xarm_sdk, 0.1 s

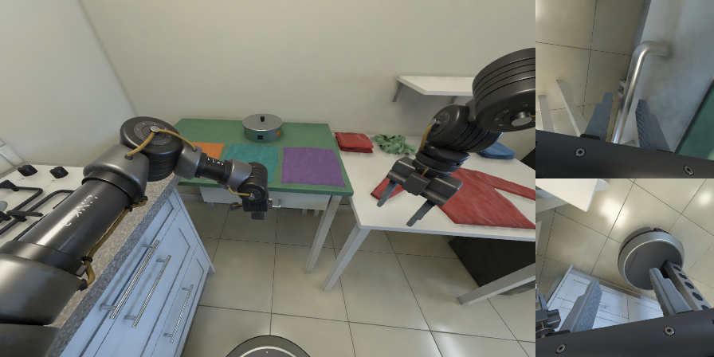R 403 -322 971, -10 14 -98, -82 -57 0, 61. L 605 11 757, 57 -7 -82, 81 -9 58, 30. Base. Head -1 41. Camera 134 -2 1319, 75 -2 -66, -2 -100 0
right.set_servo_cartesian([403.3, -322.4, 971.1, -180.0, 10.1, -55.3])
right.set_gripper_position(473)
left.set_servo_cartesian([605.4, 10.8, 756.9, 144.7, 0.2, 83.5])
left.set_gripper_position(229)
base.move(0.0, 0.0, 0.0)
head.move(-1.2, 41.3)

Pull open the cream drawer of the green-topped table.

right.set_servo_cartesian([403.1, -322.4, 971.2, -180.0, 10.1, -55.3])
left.set_servo_cartesian([605.5, 10.7, 756.7, 144.7, 0.2, 83.5])
left.set_gripper_position(199)
base.move(0.1, 0.0, 0.0)
